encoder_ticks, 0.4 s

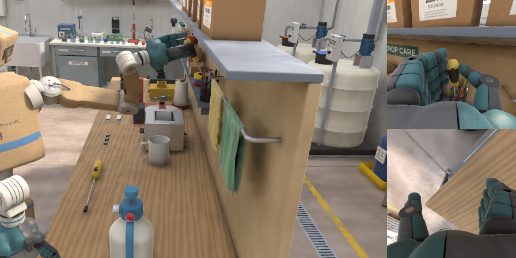R joints 57 16 62 -161 117 100, 663 -241 102, 0 0 -100, 0 100 0, 156, tips 0 -96 181, 43 93 184, 14 93 184, -14 93 184, -43 93 184. L joints 47 63 114 -27 -99 133, 505 619 638, 35 91 22, 92 -38 10, 24, tips 0 30 179, 43 -19 184, 14 -19 184, -14 -19 184, -43 -19 184. Torso joints 560. Camera 1513 -585 895, -57 73 -38, 77 63 6
2699,2236,2753,214,3377,3181,156,0,-96,181,43,93,184,14,93,184,-14,93,184,-43,93,184,2579,2769,3341,1745,917,3565,24,0,30,179,43,-19,184,14,-19,184,-14,-19,184,-43,-19,184,560

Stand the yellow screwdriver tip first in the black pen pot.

2699,2236,2752,214,3377,3181,156,0,-96,181,43,93,184,14,93,184,-14,93,184,-43,93,184,2593,2780,3293,1840,904,3526,9,0,9,172,43,-10,181,14,-9,180,-14,-9,180,-43,-10,181,560
